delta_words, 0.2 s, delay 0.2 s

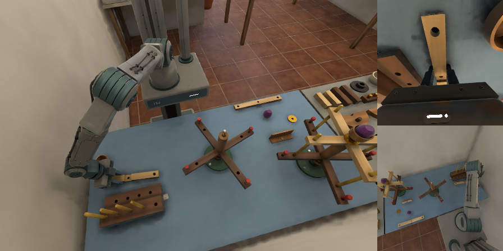R -361 783 211, 34 94 3, -11 1 99, 30. Base. Camera 799, -4 84 54, 100 5 0

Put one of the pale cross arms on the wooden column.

R right 31 up 25 away 6 ccw 1 close 28 B500500500
